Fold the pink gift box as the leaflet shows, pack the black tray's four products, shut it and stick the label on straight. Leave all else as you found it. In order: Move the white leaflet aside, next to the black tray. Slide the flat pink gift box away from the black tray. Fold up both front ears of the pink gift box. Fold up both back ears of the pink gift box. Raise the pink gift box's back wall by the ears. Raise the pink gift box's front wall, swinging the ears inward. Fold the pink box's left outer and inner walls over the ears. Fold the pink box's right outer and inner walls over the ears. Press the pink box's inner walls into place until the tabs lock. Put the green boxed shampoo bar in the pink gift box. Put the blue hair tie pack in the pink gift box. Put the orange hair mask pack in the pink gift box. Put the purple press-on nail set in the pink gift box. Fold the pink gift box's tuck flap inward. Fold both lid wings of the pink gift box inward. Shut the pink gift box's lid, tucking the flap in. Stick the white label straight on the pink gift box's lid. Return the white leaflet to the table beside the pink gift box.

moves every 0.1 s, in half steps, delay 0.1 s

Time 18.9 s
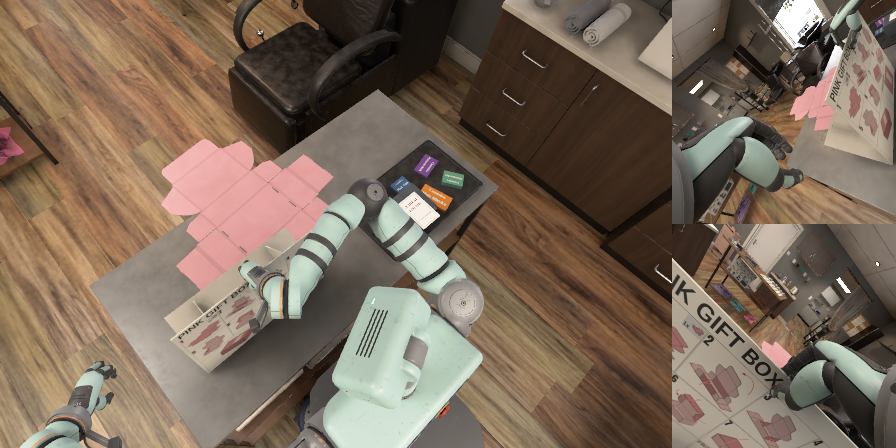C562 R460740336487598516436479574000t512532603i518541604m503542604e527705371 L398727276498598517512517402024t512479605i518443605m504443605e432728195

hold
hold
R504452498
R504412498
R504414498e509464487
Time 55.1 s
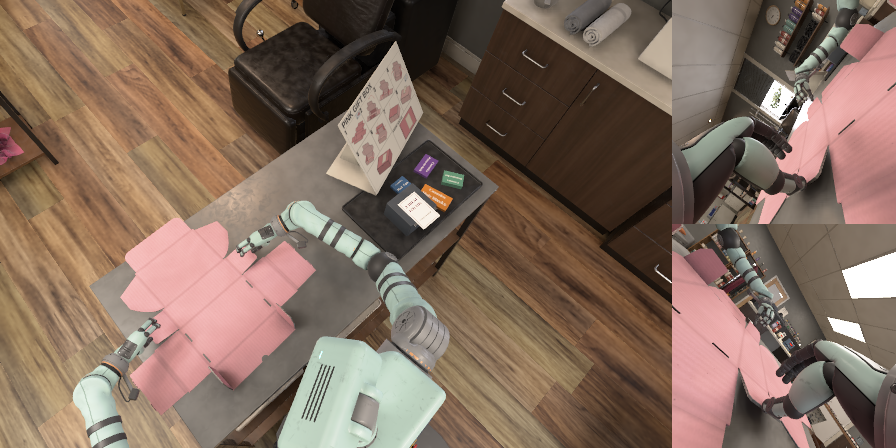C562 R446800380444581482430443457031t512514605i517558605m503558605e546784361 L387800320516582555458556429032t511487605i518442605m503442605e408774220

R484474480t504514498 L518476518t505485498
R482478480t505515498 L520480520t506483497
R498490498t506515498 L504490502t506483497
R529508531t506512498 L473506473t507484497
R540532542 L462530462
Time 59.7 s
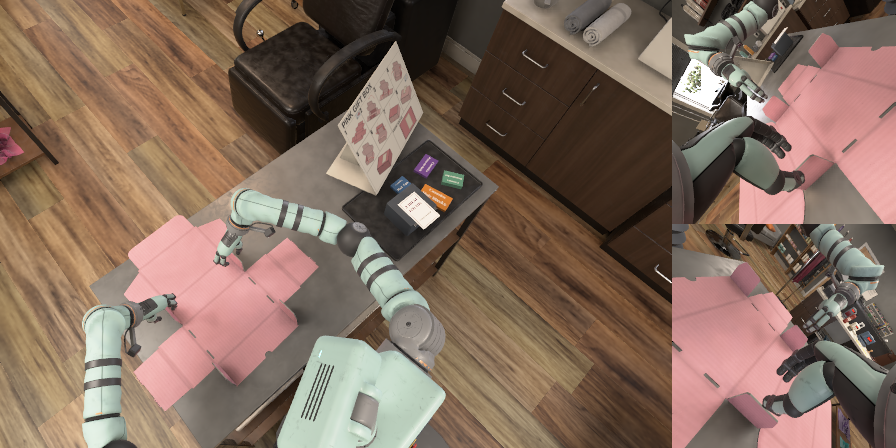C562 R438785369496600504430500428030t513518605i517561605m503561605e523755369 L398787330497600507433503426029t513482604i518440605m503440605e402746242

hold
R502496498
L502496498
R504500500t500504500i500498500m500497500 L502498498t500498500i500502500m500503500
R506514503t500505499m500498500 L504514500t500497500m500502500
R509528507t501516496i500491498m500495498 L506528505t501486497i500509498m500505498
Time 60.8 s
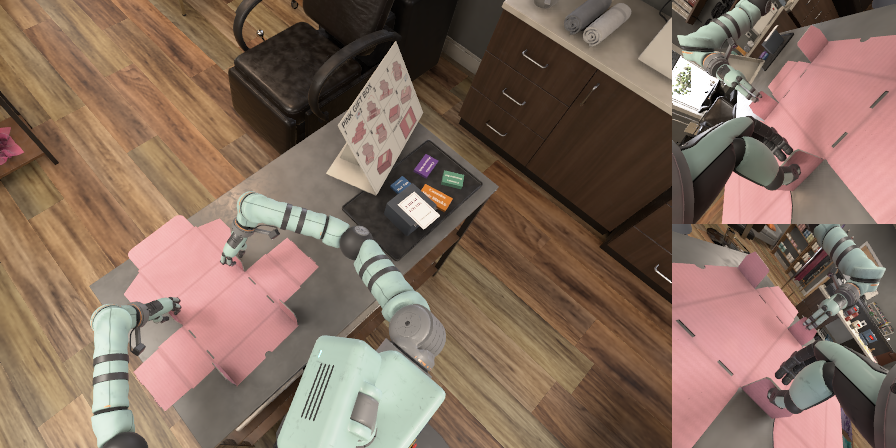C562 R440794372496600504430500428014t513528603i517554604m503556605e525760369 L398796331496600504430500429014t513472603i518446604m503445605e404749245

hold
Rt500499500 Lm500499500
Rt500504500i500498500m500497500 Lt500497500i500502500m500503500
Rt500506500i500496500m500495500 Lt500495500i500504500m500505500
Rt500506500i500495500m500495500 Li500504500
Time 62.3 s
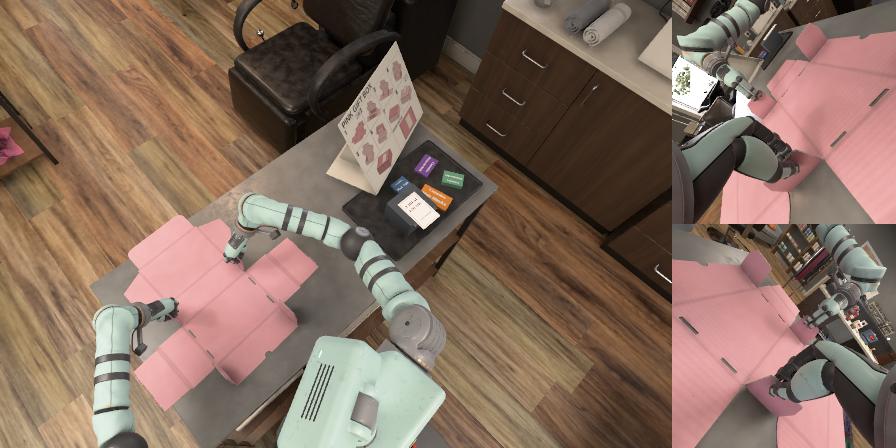C562 R441795373496600504430500428000t513534605i517545605m504545606e526760369 L399797331496600504430500429000t513468605i518456605m503456605e404750245

Rt505534479 Lt505468481i498519489m501513493
Rt505533480 L502496498502500502500i498519489
R507498491511500511500 L511496495511500511500
R512498481522500522500m502488494 L517498490520498520500
R518496476524500524500 L522496482526498525500
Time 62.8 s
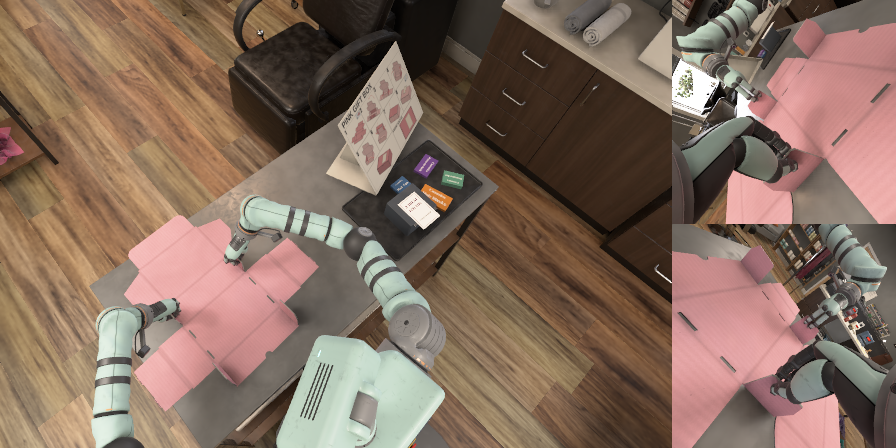C562 R441795372490599510430500428000t512535604i518544605m502545605e528762369 L400797331490599509430500429000t513466604i518457604m503456605e403750242

R520498478524500524500 L522496480526500527500
R520500480526500527500 L520500480526500527500
R520502480526500527500 L518500482526500527500
R522506480526500527500 L518502482524502526500
R522510478526500527500 L520508480524502524500
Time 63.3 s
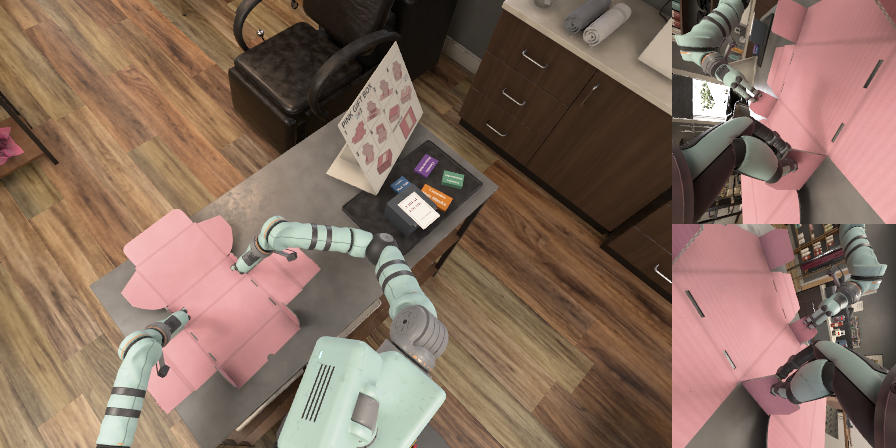C562 R445795367467589532430500429000t512535604i518544604m501545605e543771369 L404796327466588532430499428000t513466604i518457604m503456606e400753226

R524516476526500525500 L522512478526500525500
R527524474522500522500i498480489m503487493 L522516476522500522500m502514491
R526528476507498507500 L522520478507500509500
R522532482493500491500 L518524482493500493500t504476488i498514492m501510494
R511526493491500489500 L507518491491500491500t501491497i499505498m501503499
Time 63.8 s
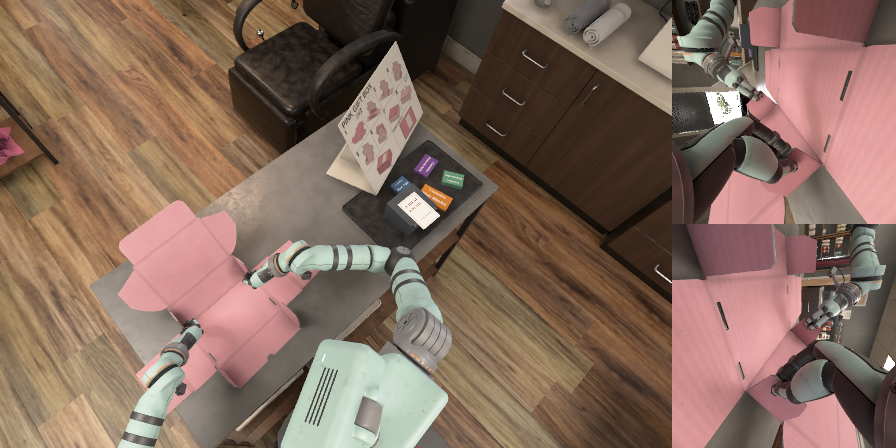C562 R452797360453576545430500428000t511535604i517544605m506545605e556780365 L411798321453575546430500429000t512466604i518457604m503457604e402760214

R502518500m498489494 Lt500500499i500499500m500499501
L494510503496498498500t500501499i500498500m501498501
Lt500501500i500498500m500498501
Lt500501500i500497500m500497500
Lt501505500i500494500m500492500
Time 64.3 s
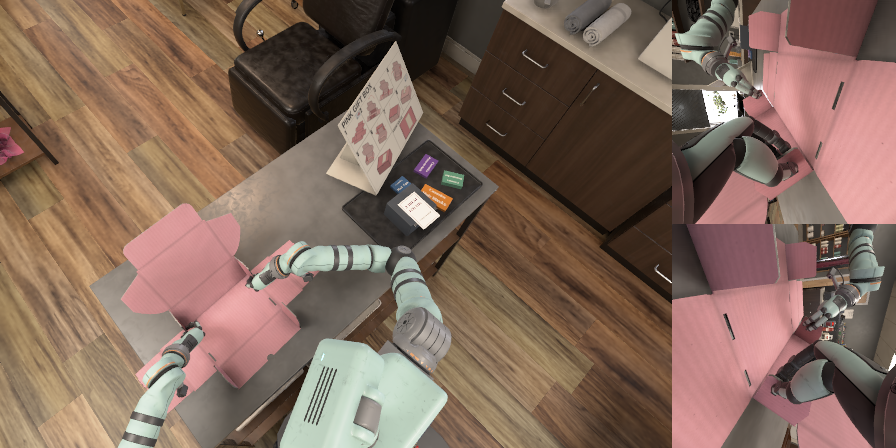C562 R453799359455578543430499428000t512535604i517544605m508545605e557780365 L411800320455578543430500428002t512469604i518455604m502455606e402760214

Lt501512501i500488501m501486500
Lt501513501i500487501m501486500
Lt500509501m501491500
hold
hold
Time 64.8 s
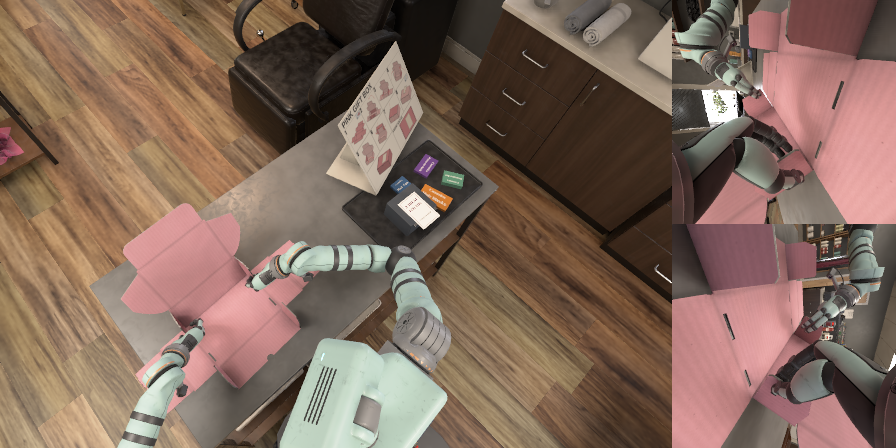C562 R453799359455578543430500428000t512535604i517544605m507545605e557780365 L411800320455579543430500428028t513481605i518441605m503440605e402760214

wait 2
R497512506496500496500 L504496498
R497512506487500487500 L522494478498500498500
R497514506478500476500 L540490458
R497514506475500471500 L547488450496500496500
R495512506475500471500 L549490449t500498500
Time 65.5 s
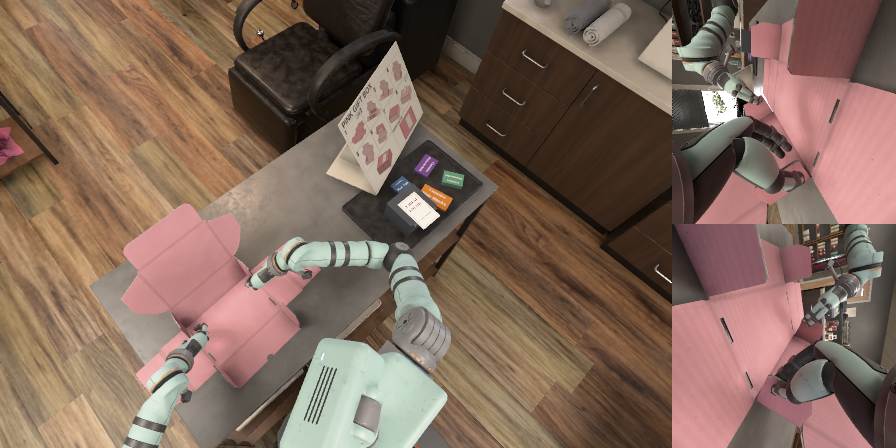C562 R453799359462585536430499428000t512535604i517544605m507545604e554777367 L416799315456579542430500428030t512482605i518440605m503439605e402759210

R495512508473500471500 L551490449496500496500i500501500m500502500
R497512508473500471500 L551492449
R497512506475500471500e462486502 L551496451
R497512506476500474500 L551496453
R497512506476500476500 L540496462
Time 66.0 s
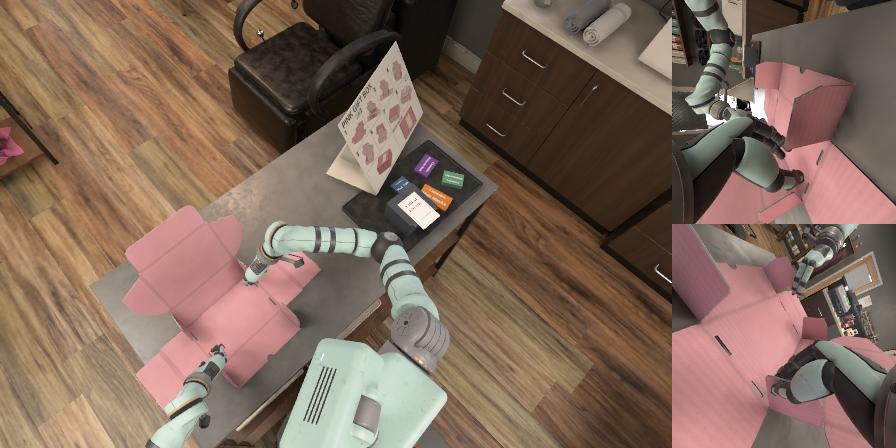C562 R453800359485598515430500428000t512535604i517544605m507545604e545769370 L430797300458581541430500428027t512480605i518441605m503441605e403759200

R497512506478500476500 L529498475
R498512504485500484500 L515500487
hold
L500498502498500500500
R502510502 L500498502
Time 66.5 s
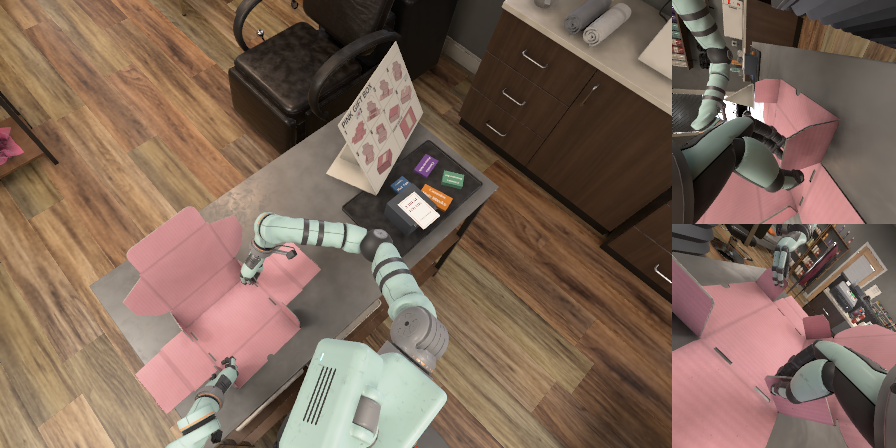C562 R453800359499600500430499429000t512535604i518544605m507545604e539766371 L436797294458581541430500428026t512480605i518441605m503441605e405759196

hold
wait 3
L500500502
hold
hold
hold
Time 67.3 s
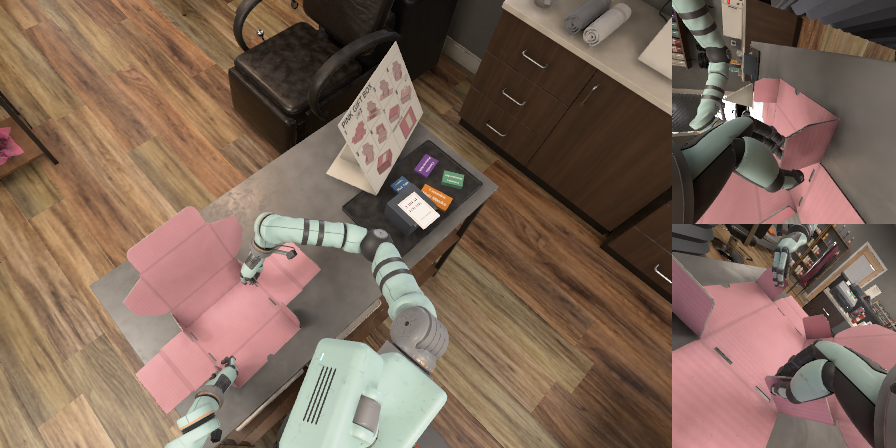C562 R453800359499600500430499429000t512535604i518544605m507545604e539766371 L436797294458582540430500428026t512480605i518441605m503441605e404759196

L504496498500502500500t500494500i500505500m500505500
L506496497
Li500505500m500505500
Lt500495500i500505500m500505500
Lt500495500i500505500m500505500
Lt500495500i500505500m500505500
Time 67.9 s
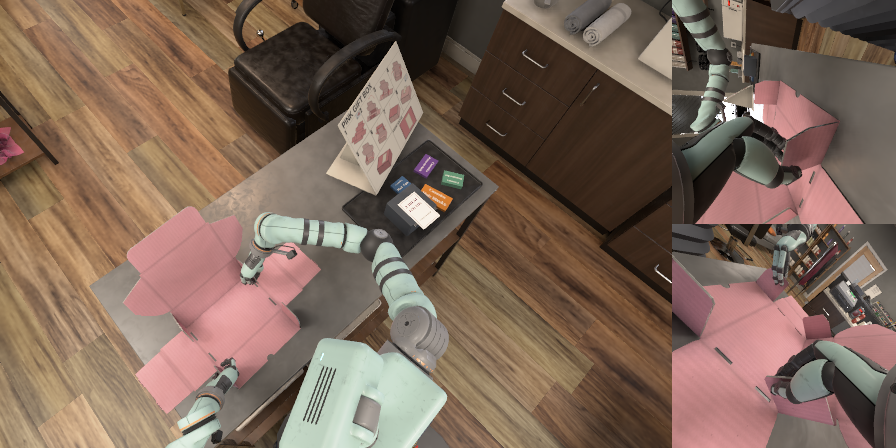C562 R453800359499600500430499429000t512535604i518544605m507545604e539766371 L437797294459582540430500429015t513474605i518446605m503447605e404759196

Lt500495500i500505500m500506500
Lt500495500i500505500m500506500
Lt500494500i500506500m500506500
L500498502498500498500t500494500i500506500m500505500
L497498508489500489500t501492497i499504498m500503498
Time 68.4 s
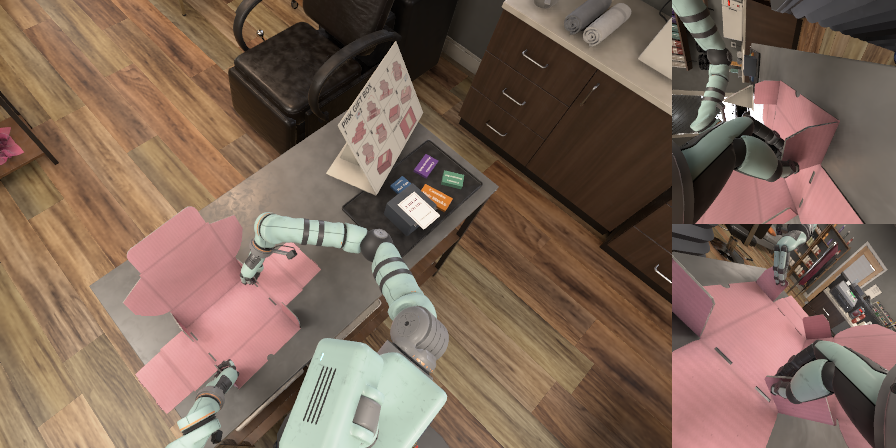C562 R453800359499600500430499429000t512535604i518544605m507545604e539766371 L437797294459582540430500429001t513468605i518454606m503455606e404759196

L491498513482500480500t502479490i498512494m501506496
L484498519476500478500t505468480i498519488m501510493
L482496520474500475500t505467479i499520488m501511493
L480498524474500473500t505467480i499521488m501512493
L476498524474500473500
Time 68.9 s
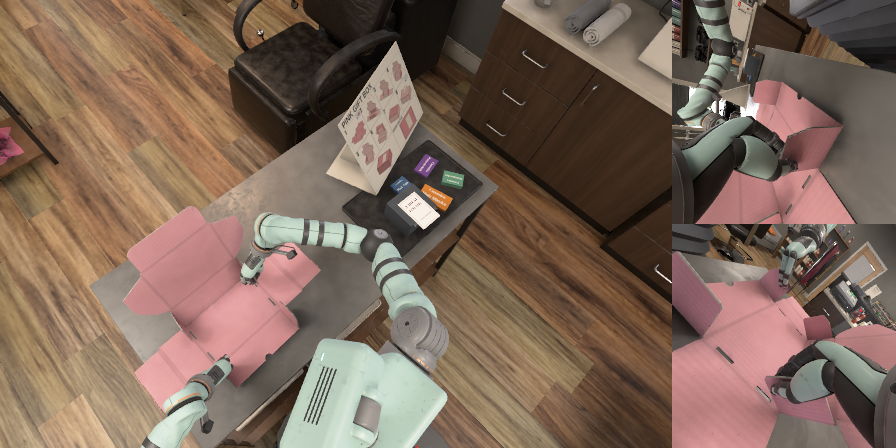C562 R453800359499600500430499429000t512535604i518544605m507545604e539766371 L434797296473593526430500429000t512465604i517456605m503456605e401752203

L473502526474500473500i499520489
L473506527474500473500
R507510493502500502500 L473512527474498475500
R512512485507500507500 L473518527476498478500
R512514485509500509500 L476526524485500486500
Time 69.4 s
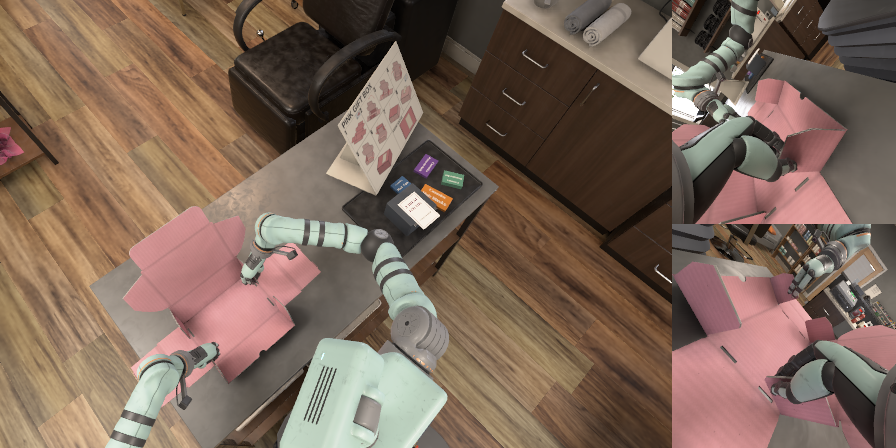C562 R453801359498600502430500429000t512535604i517545605m507545604e540767371 L429796302497600503430500429000t512465604i517457604m502455605e399749216

R509514487511500509500 L478532518
R509516489511500511500 L483536512504500504500
R507516489511498513500 L487538509509498509500
R507514491517498516500 L491536505509498509500
R507512491522500520500 L494530501505500509500
